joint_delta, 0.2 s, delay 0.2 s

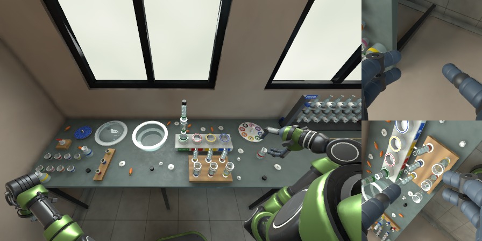R joints 61 10 138 73 -107 144, 386 -436 1166, 42 16 -89, -81 -38 -45, 49, tips 0 -34 146, 12 32 147, -12 32 147. L joints 43 10 95 -29 -107 -44, 415 602 902, 33 34 -88, -94 6 -33, 48, tips 0 33 146, 12 -32 147, -12 -32 147. Torso joints 687. Base. Camera 111 -14 1692, 66 -12 -74, -18 -98 0

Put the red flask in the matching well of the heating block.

R480447461443519430500t500500500i500500500m500500500 L500500500500500500501t500500500i500500500m500500500
